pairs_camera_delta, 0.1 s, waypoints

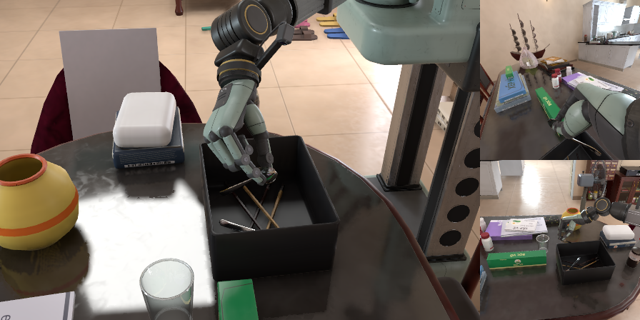R 30 20 694, 46 89 9, -66 40 -63, 0, tips 16 38 124, 17 52 125, 6 45 63, -10 43 56. Camera 613, 0 -82 -57

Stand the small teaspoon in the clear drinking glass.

position x=-28 y=+22 z=-54 rotation rx=-6.9 ry=+3.7 rz=-0.5 thumb thumb_x=+2 thumb_y=+13 thumb_z=-5 index index_x=+2 index_y=-13 index_z=-6 middle middle_x=+0 middle_y=+0 middle_z=+0 ring ring_x=+0 ring_y=+0 ring_z=+0
